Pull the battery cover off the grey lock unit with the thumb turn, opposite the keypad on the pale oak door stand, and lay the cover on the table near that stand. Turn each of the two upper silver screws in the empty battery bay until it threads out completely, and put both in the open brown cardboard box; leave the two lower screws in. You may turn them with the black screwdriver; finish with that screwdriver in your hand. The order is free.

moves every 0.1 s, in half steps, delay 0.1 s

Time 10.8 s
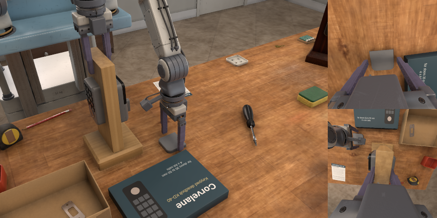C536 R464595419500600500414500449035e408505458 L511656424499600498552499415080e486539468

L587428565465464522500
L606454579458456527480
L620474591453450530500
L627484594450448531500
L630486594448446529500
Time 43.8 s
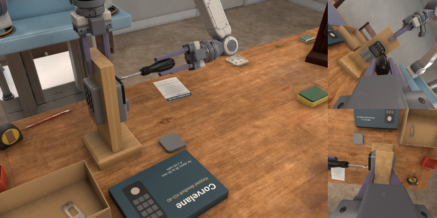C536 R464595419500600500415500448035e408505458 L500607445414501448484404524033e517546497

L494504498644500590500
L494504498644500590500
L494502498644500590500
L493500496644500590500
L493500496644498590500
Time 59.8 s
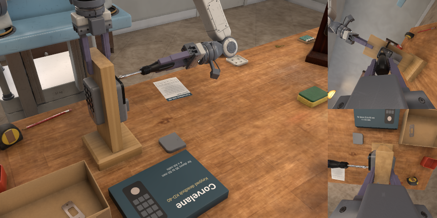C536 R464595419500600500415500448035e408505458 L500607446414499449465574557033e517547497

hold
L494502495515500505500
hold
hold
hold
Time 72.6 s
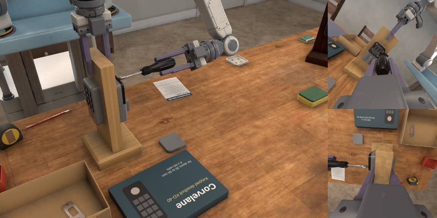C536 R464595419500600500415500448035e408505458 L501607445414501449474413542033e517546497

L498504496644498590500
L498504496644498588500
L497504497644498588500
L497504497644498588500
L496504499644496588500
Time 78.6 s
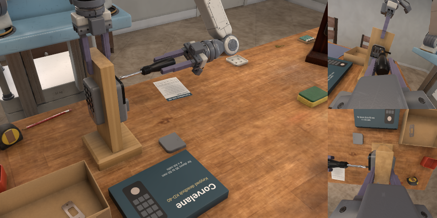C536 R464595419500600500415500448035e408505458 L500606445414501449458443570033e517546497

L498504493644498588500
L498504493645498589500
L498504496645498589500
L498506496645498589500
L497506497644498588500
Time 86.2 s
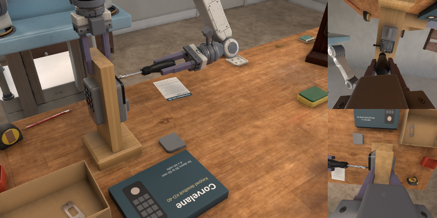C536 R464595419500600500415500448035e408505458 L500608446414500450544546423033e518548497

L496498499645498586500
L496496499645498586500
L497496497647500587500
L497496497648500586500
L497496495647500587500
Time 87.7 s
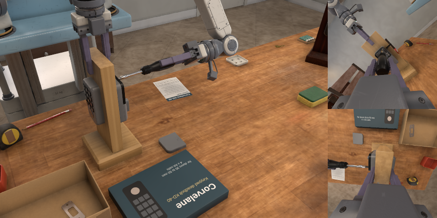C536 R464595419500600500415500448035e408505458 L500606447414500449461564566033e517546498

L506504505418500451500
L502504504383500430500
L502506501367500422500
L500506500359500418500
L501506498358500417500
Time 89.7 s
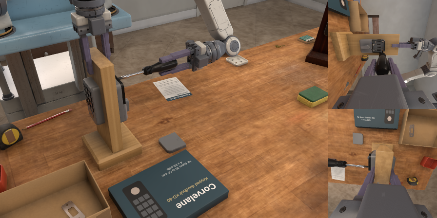C536 R464595419500600500415500448035e408505458 L502607446414500449493401511033e518548498

L500494503358502414500
L499496504358500414500
L498498506358500414500
L498500506356500415500
L496500505362500418500
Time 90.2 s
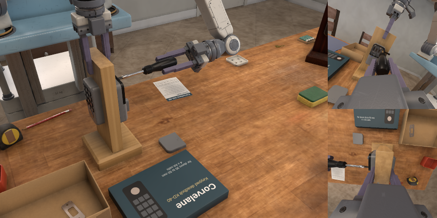C536 R464595419500600500415500448035e408505458 L501606446414500449452468581033e518547498

L493500499399500439500
L488500495448500468500
L491500492516500509500
L495500493573500544500
L498500493613500568500
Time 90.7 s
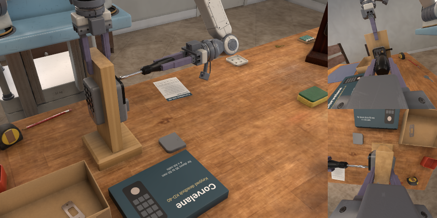C536 R464595419500600500415500448035e408505458 L500606446414501449449500586033e517546498

L499500492633500581500
L499502492642500586500
L499502492644498588500
L498504493644498588500
L498504493644498588500
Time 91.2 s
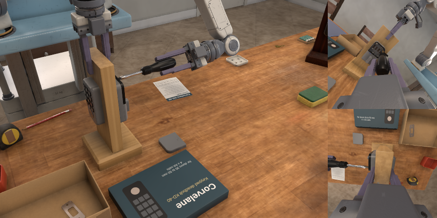C536 R464595419500600500415500448035e408505458 L501607445414501449474413542033e517547497

L500506494645498589500
L498506496645498589500
L497506497645498589500
L497504497645496586500
L496504499645498586500
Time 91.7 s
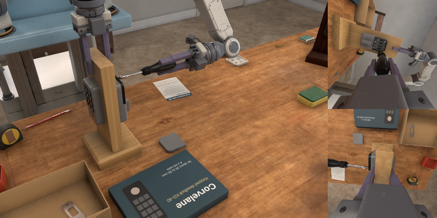C536 R464595419500600500415500448035e408505458 L501608445413500450528417451033e517548497

L496504499645498586500
L496504499647496587500
L494504500647496587500
L494502500647496587500
L494502500645498586500
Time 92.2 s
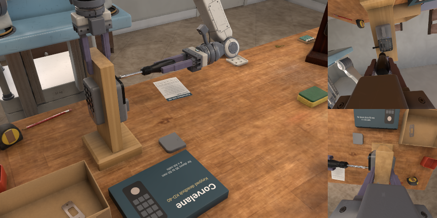C536 R464595419500600500415500448035e408505458 L500608446414500450550514414033e518548497

L494500500645498586500
L494498500645498586500
L496498499648498586500
L496496499648500586500
L497496497647500587500
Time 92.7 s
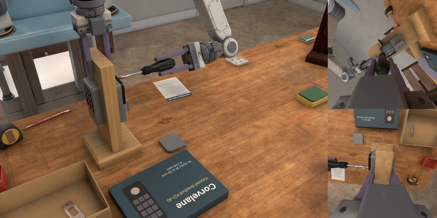C536 R464595419500600500415500448035e408505458 L500607447414499449515595473033e518547498

L497496497647500587500
L495496496645500586500
L497496495639500581500
L497496495604500561500
L495498496564500537500
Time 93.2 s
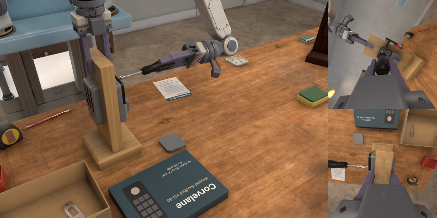C536 R464595419500600500415500448035e408505458 L500607447414500449466574558033e517546498

hold
hold
hold
hold
L502500501
L507500504494500498500
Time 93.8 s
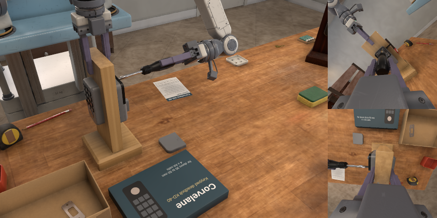C536 R464595419500600500415500448035e408505458 L500606447414500449460564566033e517546498

L507502504458500475500
L506504505416500451500
L503506503383500430500
L502506501367500422500
L501506498361500416500
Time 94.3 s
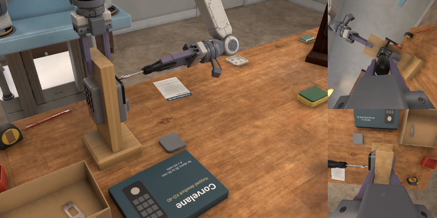C536 R464595419500600500415500448035e408505458 L501607447414500449480593533033e518547498

L501506498359500415500
L501506498358500414500
L503504497358500414500
L503504497358500414500
L504502495356500415500
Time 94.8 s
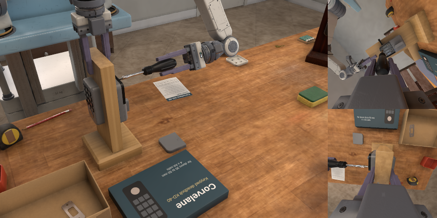C536 R464595419500600500415500448035e408505458 L501608447414500449534576444033e518548498

L502502494356502415500
L502500494356502415500
L502498494358500414500
L504496495358500414500
L504496495358500414500
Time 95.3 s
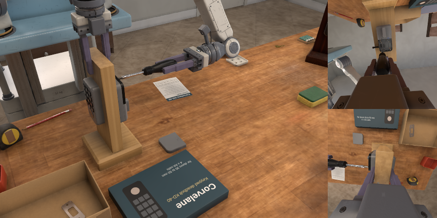C536 R464595419500600500415500448035e408505458 L502608446414500449549475417033e518549498

L503496497356500415500
L503496497356500415500
L501494498356500415500
L501494498358500414500
L500494500356500412500
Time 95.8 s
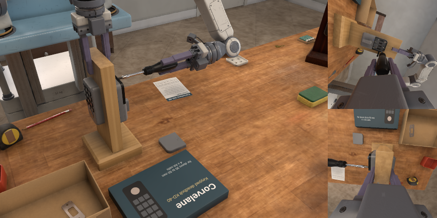C536 R464595419500600500415500448035e408505458 L502607446414500449510402483033e518548498

L499494502356500412500
L499496504356500415500
L499496504356500415500
L499498504356500415500
L498498506358500414500
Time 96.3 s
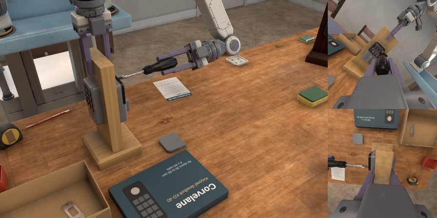C536 R464595419500600500415500448035e408505458 L502606446414500449460439568033e518547498

L496500505365500418500
L492500501399500439500
L488500495448500468500
L491500492515500510500
L497498492574500546500
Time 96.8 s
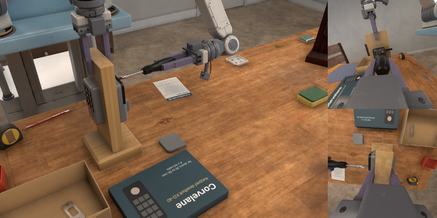C536 R464595419500600500415500448035e408505458 L500606446414500449449515585033e517546498

L499500492613500568500
L499500492633500581500
L499502492641498585500
L499502492644498588500
L498504493644498588500
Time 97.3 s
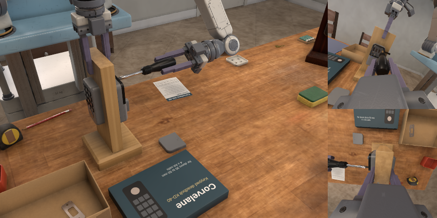C536 R464595419500600500415500448035e408505458 L501606446414501449462434564033e517547497

L498504493644498588500
L500506494645498589500
L498506496645498589500
L497506497645498589500
L497506497645498586500
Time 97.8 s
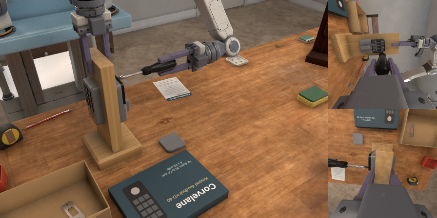C536 R464595419500600500415500448035e408505458 L501607445413500450513404477033e517548497

L496504499645498586500
L496504499645498586500
L494504500647496587500
L494504500647496587500
L494502500647498587500
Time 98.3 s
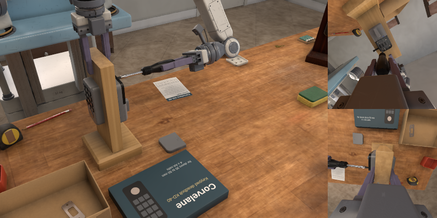C536 R464595419500600500415500448035e408505458 L501608446413500450549481415033e518548497

L494500500645498586500
L494500500645498586500
L494498500645498586500
L496498499647498587500
L496496499647500587500
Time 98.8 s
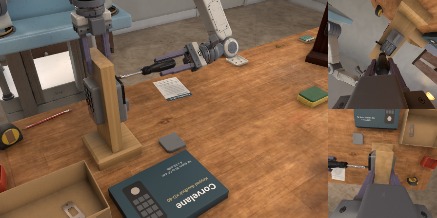C536 R464595419500600500415500448035e408505458 L500608447414499449530579447033e518548498

L497496497647500587500
L497496497647500587500
L495494496647500587500
L497494495639500581500
L497496495604500561500
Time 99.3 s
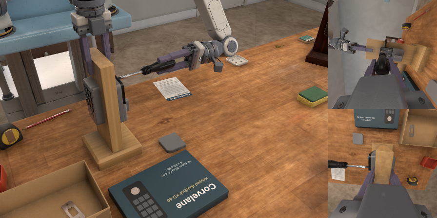C536 R464595419500600500415500448035e408505458 L500607447414500449477589538033e517547498

hold
hold
L497500497512500508500
hold
hold
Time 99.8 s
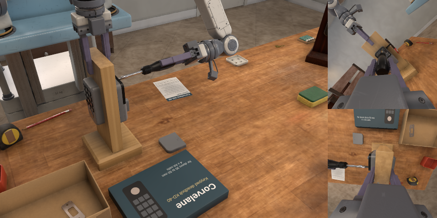C536 R464595419500600500415500448035e408505458 L500606447414500449461564566033e517546498

hold
L502500501
L507500504494500498500
L506502505458500475500
L506504505417500449500
L503506503383500430500
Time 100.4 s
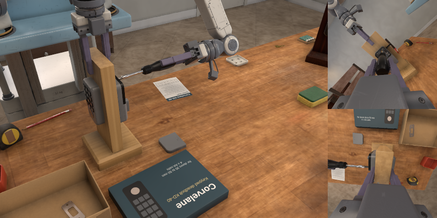C536 R464595419500600500415500448035e408505458 L501607447414500449465572559033e518547498

L502506501367500422500
L501506498361500416500
L501506498359500415500
L503506497358500414500
L503504497356500415500
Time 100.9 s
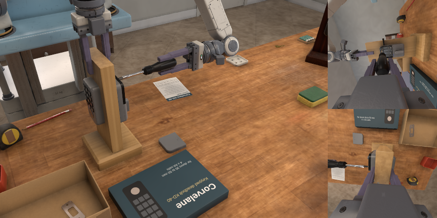C536 R464595419500600500415500448035e408505458 L501608447414500449514596478033e518548498

L503504497356500415500
L504502495356500415500
L502502494358500414500
L502500494358500414500
L502498494358500414500
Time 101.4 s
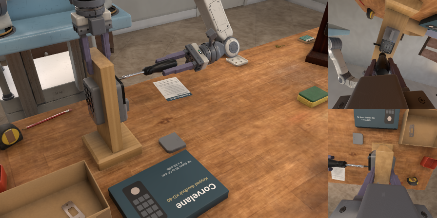C536 R464595419500600500415500448035e408505458 L502608447414500449550519416033e518549498

L504496495358500414500
L504496495358502414500
L503496497358502414500
L503494497358500414500
L501494498356500415500
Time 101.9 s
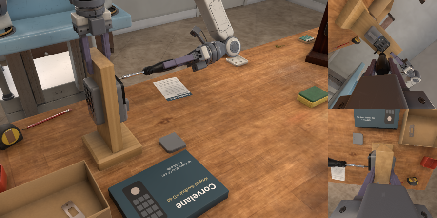C536 R464595419500600500415500448035e408505458 L502608446414500449531420448033e518548498

L500494500356500415500
L500494500355500414500
L499494502356500412500
L499496504358500414500
L499496504358500414500
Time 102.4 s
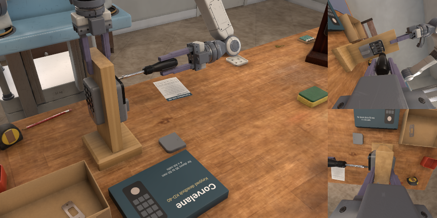C536 R464595419500600500415500448035e408505458 L502606446414500449477411539033e518547498

L499498504358500414500
L497498503358500414500
L496500505364500419500
L492500501399500439500
L490500496447500470500
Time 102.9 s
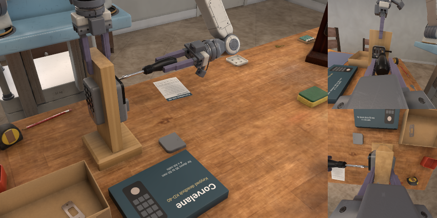C536 R464595419500600500415500448035e408505458 L501606447414500449449499586033e518546498

L491500492515500510500
L495500493573500544500
L498500493613500568500
L499500492633500581500
L499502492641500585500
